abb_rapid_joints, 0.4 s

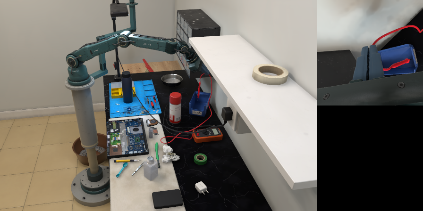R joints -15 60 39 -34 41 39, 689 322 289, 39 55 -74, 25 -84 -49, 1. Camera 1360 -1024 994, -51 68 -53, 81 59 -1
MoveAbsJ [-15.4,60.0,38.8,-34.3,40.7,39.2], vmax, fine, tool0;
g_MoveTo 1.2;

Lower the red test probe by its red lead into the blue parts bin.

MoveAbsJ [-18.0,63.3,32.2,-38.4,43.1,44.9], vmax, fine, tool0;
g_MoveTo 0.0;
